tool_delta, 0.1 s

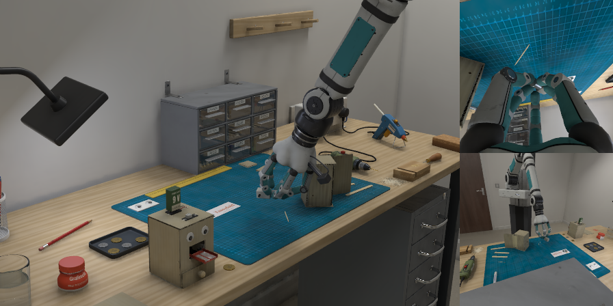R 114 546 1407, -36 90 24, -89 -41 21, 25, tips 0 -19 144, 13 -3 146, 14 15 145, -14 16 145, -13 -3 146. Camera 618, 0 31 95, 100 -1 0

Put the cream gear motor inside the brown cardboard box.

R490460481498498491485t500507497i484500490m489497496r511496495l516499491
